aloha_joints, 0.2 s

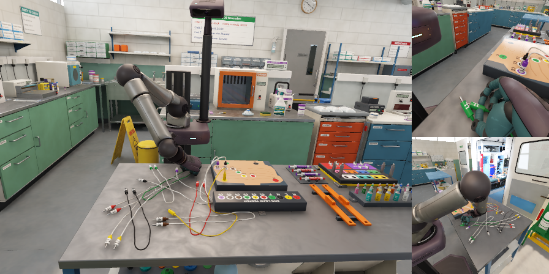R joints 40 61 45 110 -6 57 -84, 312 75 -4, -52 -6 -85, -17 99 3, 0, tips 19 35 105, 20 56 108, 6 43 68, -9 40 61, -21 39 55. Torso joints 700. Base. Camera 1384 43 506, -95 9 -30, 7 100 5
[0.693, 1.068, 0.782, 1.923, -0.110, 0.999, -1.467, 0.00, 0.019, 0.035, 0.105, 0.020, 0.056, 0.108, 0.006, 0.043, 0.068, -0.009, 0.040, 0.061, -0.021, 0.039, 0.055, 0.700, 0.000, 0.000, 0.000]

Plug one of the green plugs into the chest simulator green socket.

[0.692, 1.071, 0.781, 1.923, -0.111, 0.998, -1.469, 0.00, 0.019, 0.044, 0.102, 0.021, 0.047, 0.102, 0.006, 0.043, 0.066, -0.009, 0.040, 0.058, -0.020, 0.039, 0.053, 0.700, 0.000, 0.000, 0.000]
